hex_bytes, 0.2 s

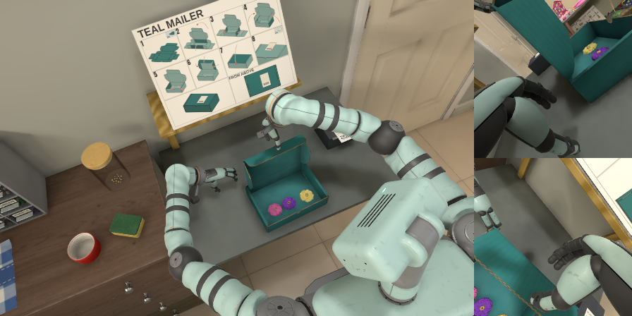R 10 850 596, 12 96 -26, -40 29 87, 47, tips 13 9 104, 18 69 105, 4 69 105. L -164 1045 567, 25 97 4, -85 24 -47, 60, tips 13 -3 105, 18 -75 105, 3 -76 105. Base. Camera 1876, -10 84 54, 99 12 0

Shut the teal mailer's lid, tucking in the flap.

80683A84B8007FC7F36B3800800800800800800800800800800800800800800800411800800800800800800800800800800800800
